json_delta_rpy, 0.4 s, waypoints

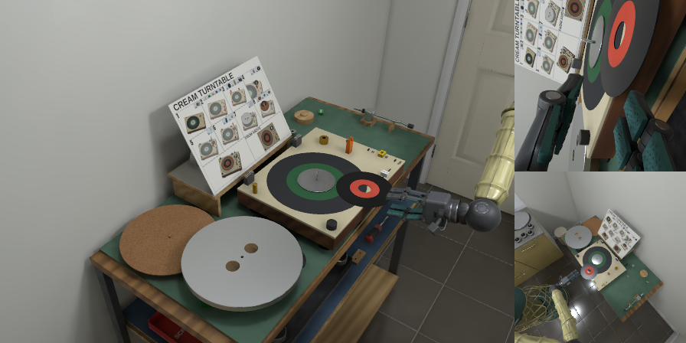R 664 -167 135, 97 6 -22, -22 4 -97, 44. Base. Camera 390 914 1042, 46 -66 -60, -83 -56 -1

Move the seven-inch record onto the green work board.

{"arm": {"position": {"x": -21.9, "y": -24.6, "z": -7.8}, "rotation": {"roll": -2.5, "pitch": -4.0, "yaw": -5.8}}, "base": {"forward": 0.1, "left": 0.0, "turn_left": 0.0}}
